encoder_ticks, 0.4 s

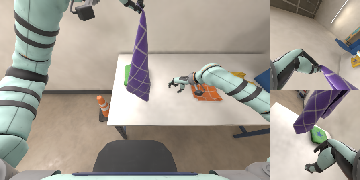R joints 35 70 -30 117 96 -68 14, 452 -237 122, 0 0 -100, 65 76 0, 29, tips 13 11 104, 13 67 105, 6 37 62. L joints 77 41 -21 114 87 -69 40, 472 -15 492, 35 -61 -71, -35 61 -71, 0, tips 13 -33 105, 14 -44 106, 5 -38 53. Torso joints 250. Base. Head 0 48. Camera 132 -1 565, 58 0 -82, 0 -100 0
2441,2850,1705,3385,3137,1278,2208,29,13,11,104,13,67,105,6,37,62,2925,2516,1813,3345,3040,1266,2508,0,13,-33,105,14,-44,106,5,-38,53,250,0,0,2048,2048,2593

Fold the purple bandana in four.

2441,2850,1705,3385,3137,1278,2208,29,12,10,104,12,68,105,6,37,62,2923,2516,1813,3348,3038,1266,2510,0,15,-59,94,19,-19,94,5,-38,53,250,0,0,2048,2048,2593
